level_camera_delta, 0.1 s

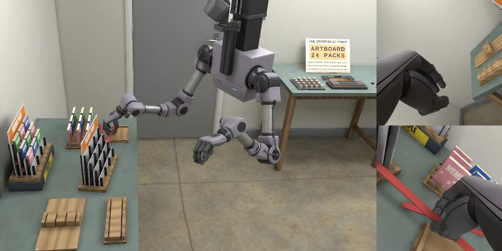R -369 1125 1826, 0 100 1, -99 0 -13, 10, tips 15 33 124, 21 59 125, 5 57 126, -11 54 122, -29 54 109. L 103 896 1273, -31 80 -50, 81 50 30, 14, tips 15 -32 124, 22 -62 125, 5 -61 125, -12 -62 122, -31 -63 110. Base. Camera 1189, 3 50 87, 100 -6 0

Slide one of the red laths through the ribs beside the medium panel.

R500500492500500500490t501511497i500494498m500498499r500498499l500500500 L500500500500500500501t500500500i500499500m500500500r500500500l500500500 B500500500
